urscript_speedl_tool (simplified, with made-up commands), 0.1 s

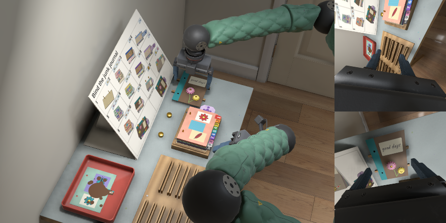R 132 1476 1342, 0 100 0, 95 0 -32, 110. L 210 1391 962, -67 71 23, 67 71 -23, 50. Base. Camera 1524, 2 78 63, 100 -3 0

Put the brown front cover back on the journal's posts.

right: speedl(in_tool([0.006, 0.002, 0.031, 0.00, 0.00, 0.00]), a=5)
right: rq_move(0)
left: speedl(in_tool([0.000, 0.000, 0.000, 0.00, 0.00, 0.00]), a=5)
left: rq_move(139)
set_base([0.000, 0.000, 0.00])
